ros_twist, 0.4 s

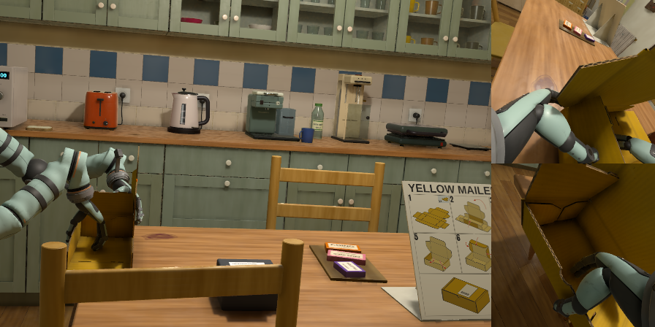R 502 -48 26, -32 -11 -94, 88 33 -34, 54, tips 13 8 104, 18 73 105, 4 74 105. L 587 90 82, -20 -91 -36, -85 -2 52, 81, tips 13 7 102, 17 -89 104, 4 -90 105. Base. Camera 738 -1514 460, 11 98 -14, 99 -10 8

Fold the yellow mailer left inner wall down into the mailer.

right_twist: {linear: {x: 0.000, y: 0.000, z: 0.000}, angular: {x: 0.00, y: 0.00, z: 0.00}}
right_gripper: {position: 0.053}
right_thumb: {thumb_x: 0.000, thumb_y: 0.000, thumb_z: 0.000}
right_index: {index_x: 0.000, index_y: 0.000, index_z: 0.000}
right_middle: {middle_x: 0.000, middle_y: 0.000, middle_z: 0.000}
left_twist: {linear: {x: -0.008, y: 0.015, z: 0.007}, angular: {x: 0.07, y: -0.06, z: 0.37}}
left_gripper: {position: 0.080}
left_thumb: {thumb_x: 0.000, thumb_y: 0.000, thumb_z: 0.000}
left_index: {index_x: 0.000, index_y: 0.000, index_z: 0.000}
left_middle: {middle_x: 0.000, middle_y: 0.000, middle_z: 0.000}
cmd_vel: {linear: {x: 0.000, y: 0.000}, angular: {z: 0.000}}
